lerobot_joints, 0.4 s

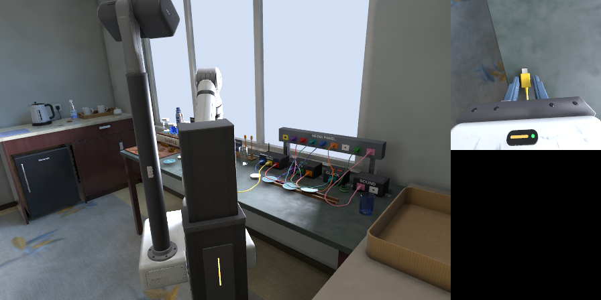R joints 20 33 131 117 22 -154, 532 -95 17, 50 17 -85, 34 -94 0, 29. Torso joints 430. Base. Camera -815 88 615, 93 -19 -30, -22 -97 -6
{"j1.pos": 20.3, "j2.pos": 33.2, "j3.pos": 131.5, "j4.pos": 116.5, "j5.pos": 22.1, "j6.pos": -153.8, "grip.pos": 26, "t1.pos": 429.5, "forward.pos": 0.0, "left.pos": 0.0, "turn_left.pos": 0.0}

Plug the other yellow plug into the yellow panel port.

{"j1.pos": 20.3, "j2.pos": 33.3, "j3.pos": 131.5, "j4.pos": 116.7, "j5.pos": 22.2, "j6.pos": -154.0, "grip.pos": 9, "t1.pos": 429.5, "forward.pos": -0.1, "left.pos": 0.0, "turn_left.pos": 0.0}
